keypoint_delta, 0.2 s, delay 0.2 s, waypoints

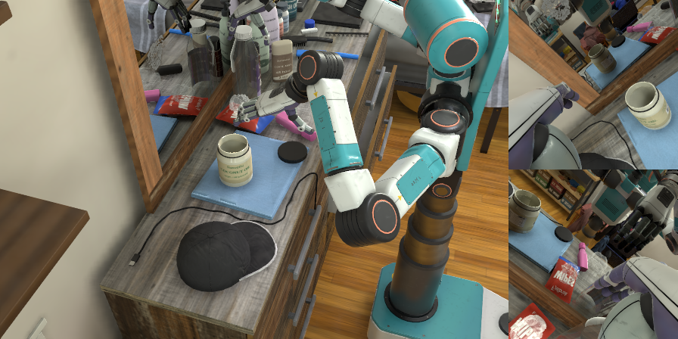R -56 807 1414, 0 100 0, -94 0 33, 93, tips 15 -10 122, 21 103 119, 4 105 123, -13 105 119, -28 101 98. L 11 799 984, 0 100 0, 94 0 -33, 93, tips 15 37 105, 21 -130 99, 4 -132 103, -13 -133 99, -32 -124 77. Camera 1995, -3 69 73, 100 5 0

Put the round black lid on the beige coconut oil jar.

R504504492 L498505497499502511498499507t500494504i500506506m500507506r500507506l502505507
